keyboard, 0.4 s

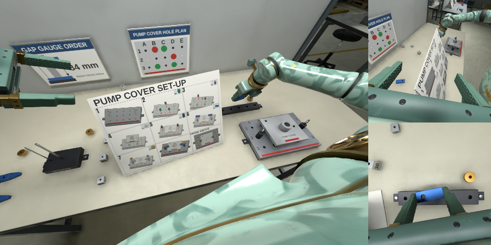R 263 459 493, -14 93 33, 92 0 38, 53. L -261 192 257, 78 44 44, 45 9 -89, 110. Base. Camera 1391, 0 80 59, 100 0 0

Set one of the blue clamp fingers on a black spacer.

R> d29 r23 s81 e4 x10
